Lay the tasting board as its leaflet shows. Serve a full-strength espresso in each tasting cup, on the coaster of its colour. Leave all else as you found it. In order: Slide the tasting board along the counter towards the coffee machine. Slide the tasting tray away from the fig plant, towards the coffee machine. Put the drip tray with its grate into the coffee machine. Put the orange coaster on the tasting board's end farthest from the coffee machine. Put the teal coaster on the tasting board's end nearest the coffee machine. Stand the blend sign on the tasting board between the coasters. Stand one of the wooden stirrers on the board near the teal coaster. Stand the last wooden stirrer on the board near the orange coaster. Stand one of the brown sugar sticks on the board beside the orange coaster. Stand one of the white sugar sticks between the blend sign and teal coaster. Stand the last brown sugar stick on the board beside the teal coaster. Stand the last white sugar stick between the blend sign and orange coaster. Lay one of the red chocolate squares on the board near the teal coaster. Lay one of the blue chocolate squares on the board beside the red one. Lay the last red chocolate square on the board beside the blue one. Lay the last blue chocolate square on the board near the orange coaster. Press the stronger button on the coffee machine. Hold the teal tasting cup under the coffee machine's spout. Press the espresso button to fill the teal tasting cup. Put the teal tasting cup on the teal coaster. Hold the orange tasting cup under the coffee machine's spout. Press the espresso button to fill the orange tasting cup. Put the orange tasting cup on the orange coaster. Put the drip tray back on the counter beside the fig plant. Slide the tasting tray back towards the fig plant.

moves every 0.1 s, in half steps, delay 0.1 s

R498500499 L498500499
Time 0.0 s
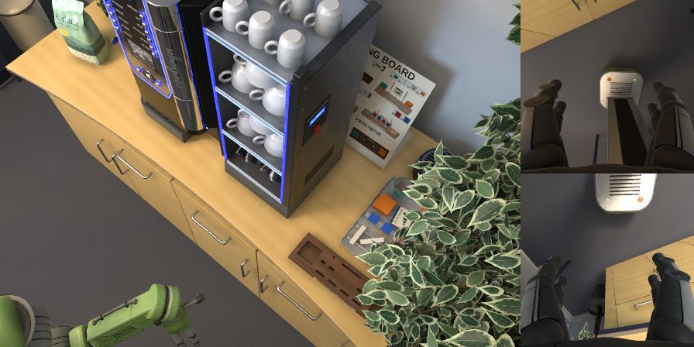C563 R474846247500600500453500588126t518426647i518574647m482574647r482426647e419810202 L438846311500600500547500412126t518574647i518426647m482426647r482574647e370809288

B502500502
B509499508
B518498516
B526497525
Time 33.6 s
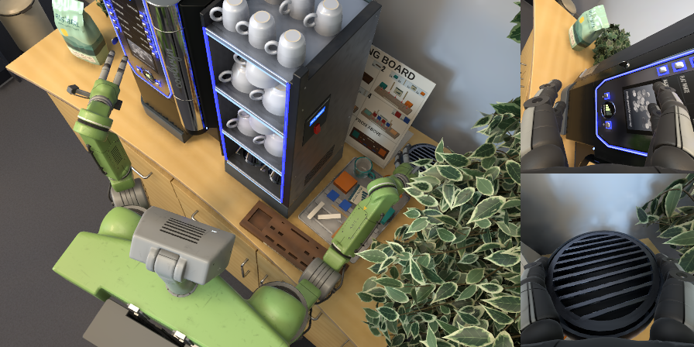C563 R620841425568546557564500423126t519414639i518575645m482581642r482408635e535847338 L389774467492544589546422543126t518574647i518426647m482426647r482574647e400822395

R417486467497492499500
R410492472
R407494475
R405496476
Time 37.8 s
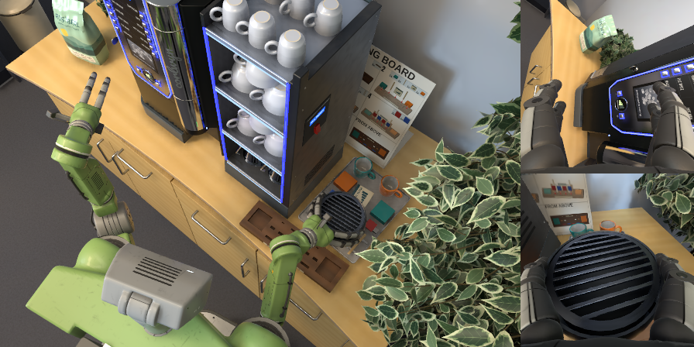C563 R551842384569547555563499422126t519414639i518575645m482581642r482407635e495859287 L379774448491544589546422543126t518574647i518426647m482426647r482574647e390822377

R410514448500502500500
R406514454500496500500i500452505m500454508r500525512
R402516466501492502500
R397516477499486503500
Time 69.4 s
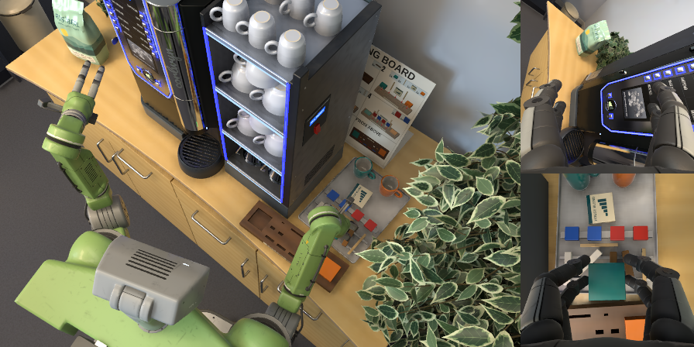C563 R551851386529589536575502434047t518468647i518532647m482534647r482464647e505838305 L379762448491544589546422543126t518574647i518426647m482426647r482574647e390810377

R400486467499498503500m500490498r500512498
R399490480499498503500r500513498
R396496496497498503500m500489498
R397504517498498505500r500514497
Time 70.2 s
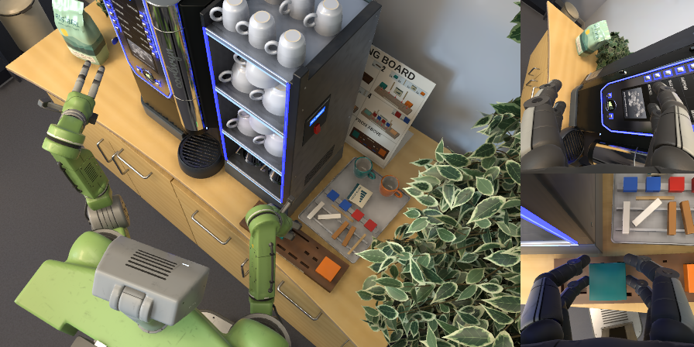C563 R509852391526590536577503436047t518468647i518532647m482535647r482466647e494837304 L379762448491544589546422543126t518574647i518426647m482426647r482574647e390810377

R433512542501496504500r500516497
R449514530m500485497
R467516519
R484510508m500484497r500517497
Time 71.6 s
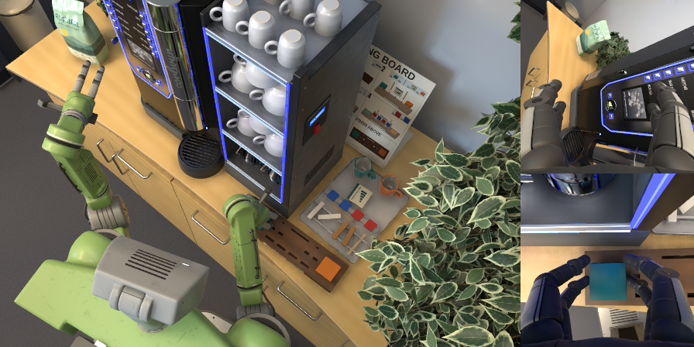C563 R496859399524590536578505438047t518468647i518532647m482535647r482466647e491840309 L379762448492544589546422543126t518574647i518426647m482426647r482574647e390810377

R504504499
R504502499m500478495r500521495
R503500497501500497500
R501502497500500496500m500478495
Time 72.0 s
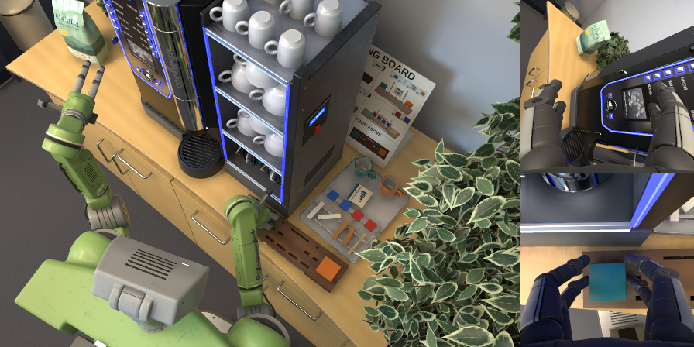C563 R497860399524590537578504438047t518468647i518532647m482534647r482466647e491840308 L379762448492544589546422543126t518574647i518426647m482426647r482574647e390810377

R499504498500500494500m500478495r500522494
R499504496500500496500m500477495
R499506496500500496500r500523494
R499508496500500496500
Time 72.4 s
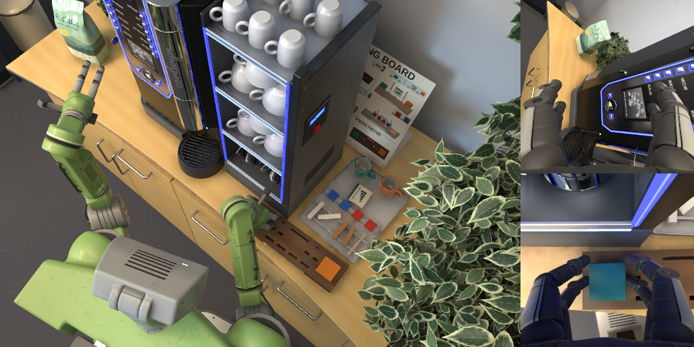C563 R497860399527589537578502438047t518468647i518532647m482534647r482465647e490840308 L379762448492544589546422543126t518574647i518426647m482426647r482574647e390810377

R499510496m500477494r500524494
R501504497502500499500
R501504497m500476494r500525493
hold
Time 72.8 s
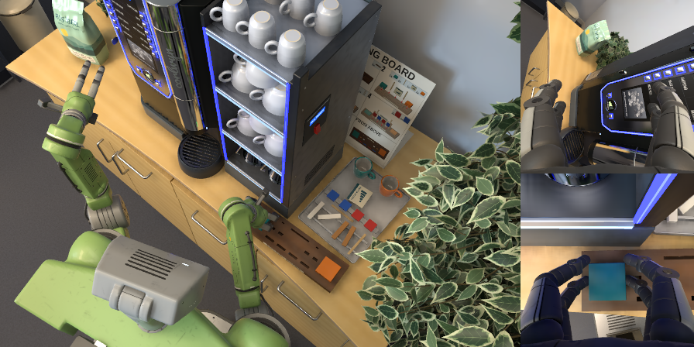C563 R496861399529588537578500438047t518468647i518532647m482534647r482465647e490841308 L379762448492544589546422543126t518574647i518426647m482426647r482574647e390810377

Rr500526493
hold
Rt500494500i500506500m500481495r500520494
Rt500488500i500512500m500488497r500514496
Rt500487500i500513500m500493498r500509497
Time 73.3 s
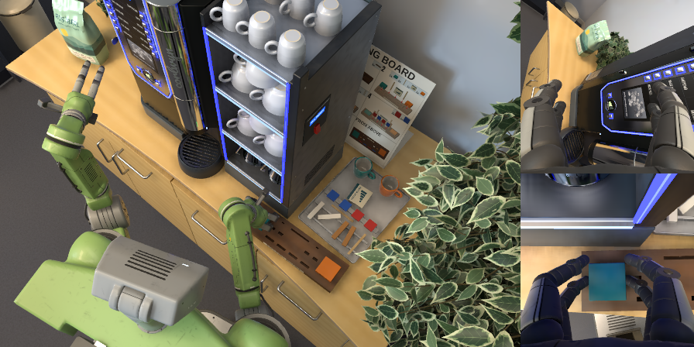C563 R496862399529588537578500438059t518462647i518537647m482534646r482465646e490841308 L379762448492544589546422543126t518574647i518426647m482426647r482574647e390810377

Rm500495499r500507498
Ri500505500m500497500r500506499
Rm500500501r500504500
Rm500502501r500502500
Rm500504501r500500501
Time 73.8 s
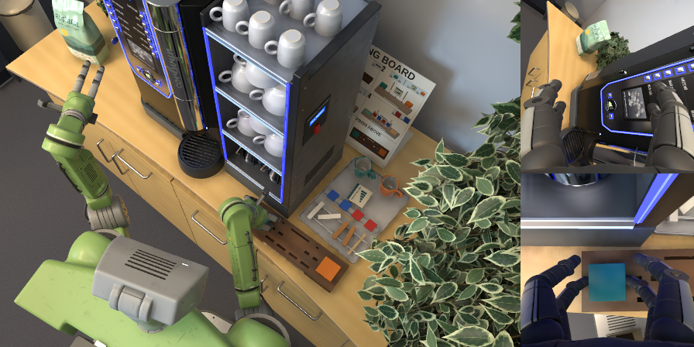C563 R496862399529588537578500438076t518454647i518546647m482535646r482464646e490841308 L379762448492544589546422543126t518574647i518426647m482426647r482574647e390810377

Rm500506501r500498500
Rm500508501r500497500
Rm500510501r500495500
Rm500511501r500494501
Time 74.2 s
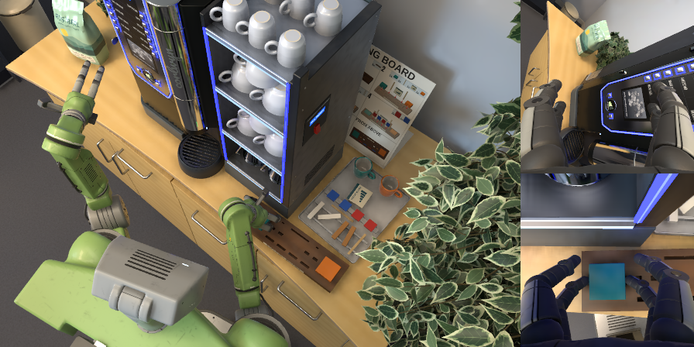C563 R496861399529588537578500438076t518454647i518546647m482537646r482461646e490841308 L379762448492544589546422543126t518574647i518426647m482426647r482574647e390810377

Rm500512501r500493501
Rm500512500r500495500
Rm500508500r500495500
Rm500500499
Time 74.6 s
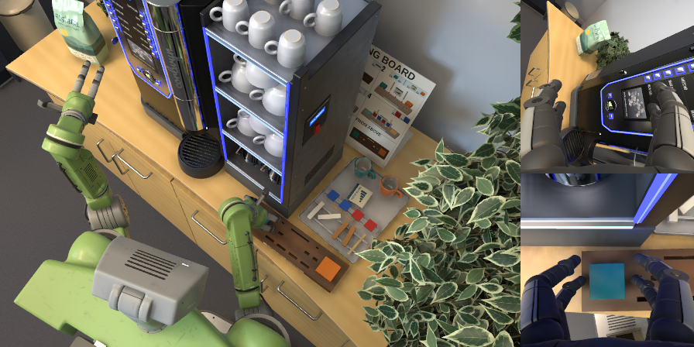C563 R497862399529588537578501438076t518454647i518546647m482549647r482457646e490841308 L379762448492544589546422543126t518574647i518426647m482426647r482574647e390810377

R499492498m500497500r500495500
R499474498r500495500
R499452498m500498500r500498500
R500440496r500501500
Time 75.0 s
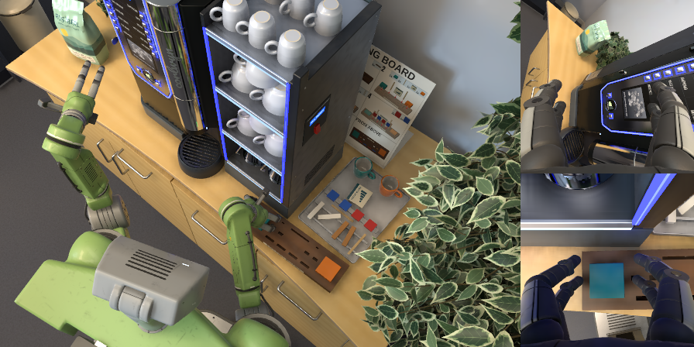C563 R496856399529588537578501438076t518454647i518546647m482547647r482452647e490839309 L379762448492544589546422543126t518574647i518426647m482426647r482574647e390810377

R500450496
R501474497
hold
hold
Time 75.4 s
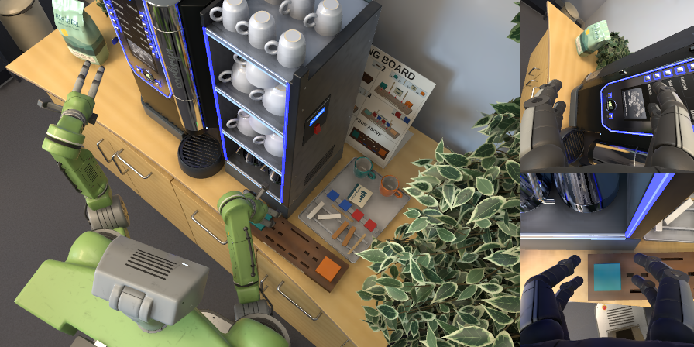C563 R496850399529588537578501438076t518454647i518546647m482546646r482453647e490835311 L379762448492544589546422543126t518574647i518426647m482426647r482574647e390810377

hold
R517502483498498501500t500502500i500497500m500497500r500503500
R535504468494496502500t500508500i500492500m500491500r500509500
R553506454493494505500t500511500i500488500m500488500r500512500
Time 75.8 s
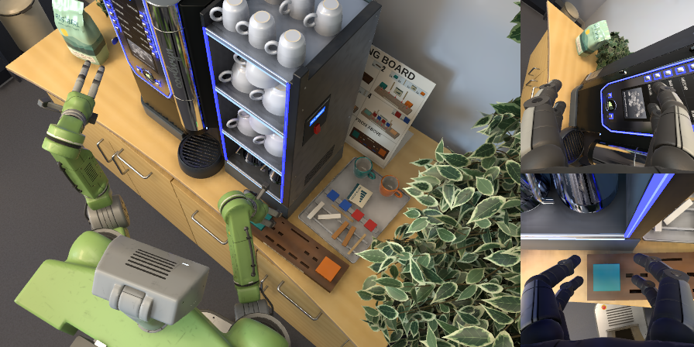C563 R500851396528589536579500439070t518457647i518543647m482543646r482456647e491835308 L379762448492544589546422543126t518574647i518426647m482426647r482574647e390810377

R565508446491494505500t500512500i500488500m500488500r500512500
R577512437488492507500t500512500i500488500m500488500r500512500
R585512436486492507500t500512500i500488500m500488500r500512500
R594512450486490507500t500511500i500488500m500488500r500512500
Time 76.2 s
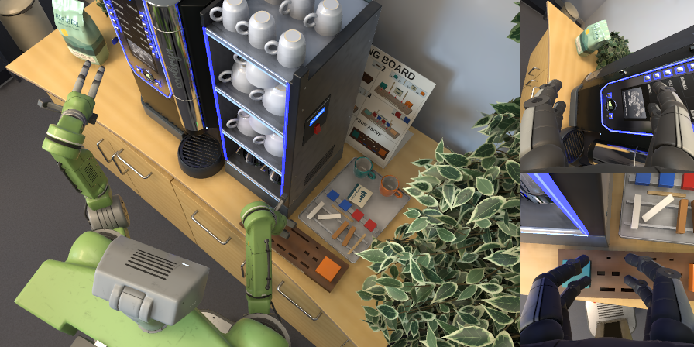C563 R513853385522592531582500443044t518471647i518530647m482530647r482469647e496836299 L379762448492544589546422543126t518574647i518426647m482426647r482574647e390810377

R602512470483490506500t500505499i500493499m500494499r500506499
R603510502483490506500t500513496i500481494m500482494r500519494
R602506532484490508500t500502500i500498500m500498500r500503500
R597502553486490507500t500506499i500492498m500492498r500508498
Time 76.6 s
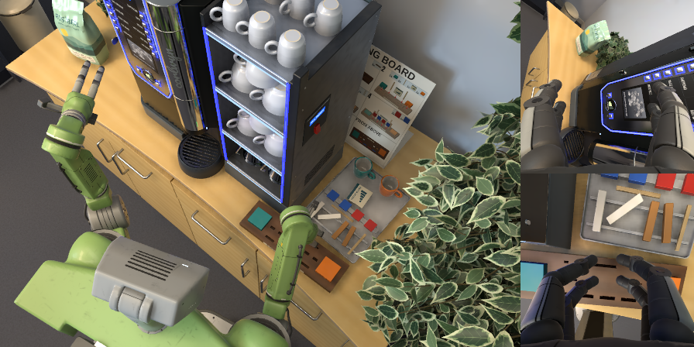C563 R534855381514597522587499450014t518484645i518514644m482515644r482485644e504830307 L379762448492544589546422543126t518574647i518426647m482426647r482574647e390810377

R591500566487490505500t500495502i500506503m500506503r500494503
R586500570489490504500
R586500570491490505500t500496501
R586498570491490505500
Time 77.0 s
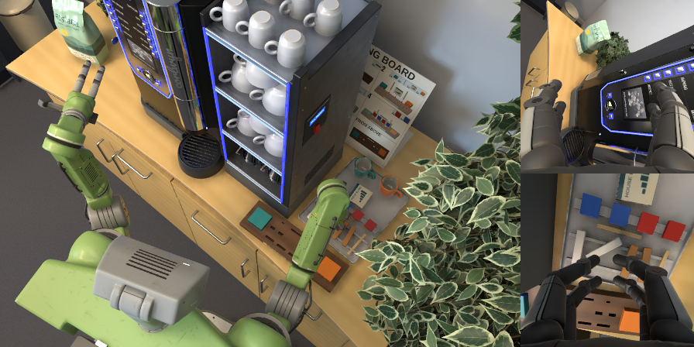C563 R554856395507599511590499457022t518481646i518518647m482519646r482481646e518820326 L379762448492544589546422543126t518574647i518426647m482426647r482574647e390810377

R586498570491492504500i500501500
R578498565491492504500
R567498558493492503500
R554498548496494501500
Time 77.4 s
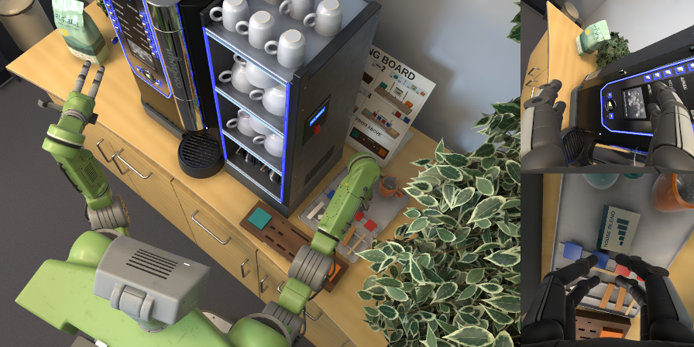C563 R571857409501600502593500463023t518480646i518520647m482520647r482480647e533803344 L379762448492544589546422543126t518574647i518426647m482426647r482574647e390810377

R543496535498496501500
R522496519
hold
hold
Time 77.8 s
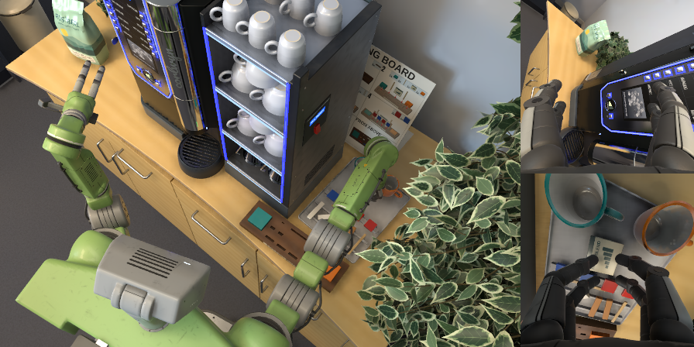C563 R579857416499600499594500465024t518480646i518520647m482520647r482480647e538794351 L379762448492544589546422543126t518574647i518426647m482426647r482574647e390810377

hold
hold
hold
hold
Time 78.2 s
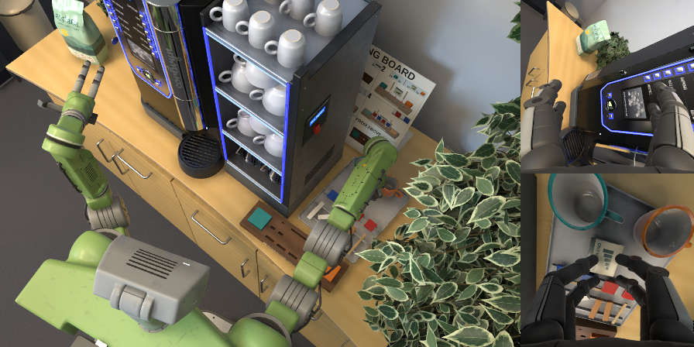C563 R579857416500600500594500465024t518480646i518520647m482520647r482480647e538795350 L379762448492544589546422543126t518574647i518426647m482426647r482574647e390810377

hold
hold
R495516498
R493534498
R495536498
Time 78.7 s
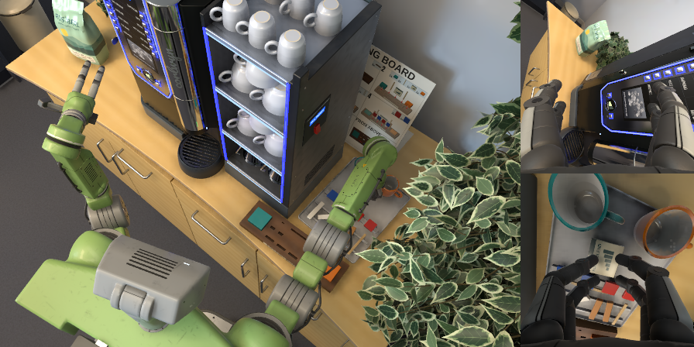C563 R578861416500600500594500465024t518480646i518520647m482520647r482480647e537797351 L379762448492544589546422543126t518574647i518426647m482426647r482574647e390810377

R497528499
R499518498
R499512496
hold
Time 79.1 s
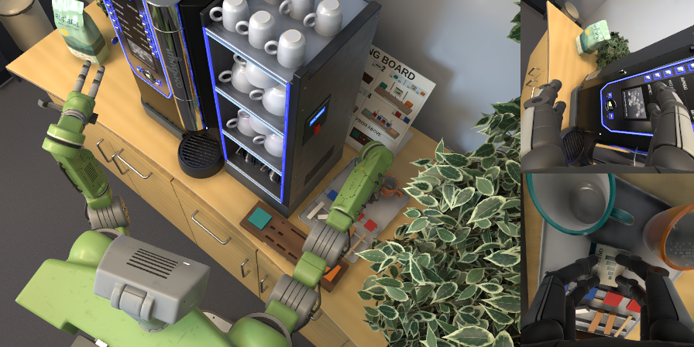C563 R578864417500600500594500465023t518480646i518519647m482520647r482480647e537798351 L379762448492544589546422543126t518574647i518426647m482426647r482574647e390810377

R500508494i500501500
R502508493498502501500
R502508493499508503500r500499500
R504508492501512502500
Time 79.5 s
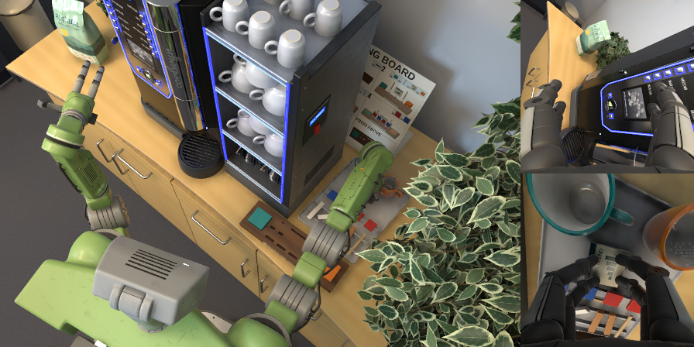C563 R578865417500600500593500464023t518480646i518519646m482520646r482480646e538798351 L379762448492544589546422543126t518574647i518426647m482426647r482574647e390810377

R505508492500514500500
R505508490500514500500i500502501
R505506490500514500500
R505506492500516500500m500502501r500499501
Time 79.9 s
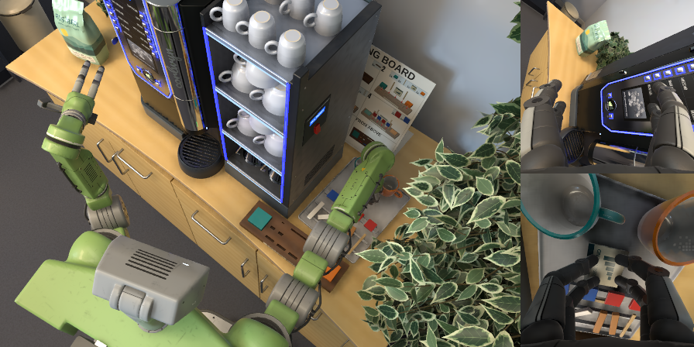C563 R579865416500600500589500454023t518480646i518519646m482519646r482480646e538799351 L379762448492544589546422543126t518574647i518426647m482426647r482574647e390810377

R507506491500516500500i500503501
R505508492498516501500
R505508492498516501500m500503501
R504508492500518500500i500503501
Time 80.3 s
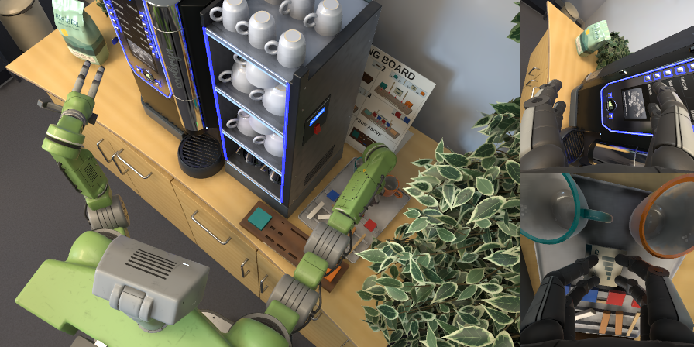C563 R580865416500600500584500445023t518480646i518519646m482519646r482480646e539798351 L379762448492544589546422543126t518574647i518426647m482426647r482574647e390810377

R502508493500522500500
R502508493500528500500i500503501
R500508494500532500500i500503501
R500508494500534500500m500502501
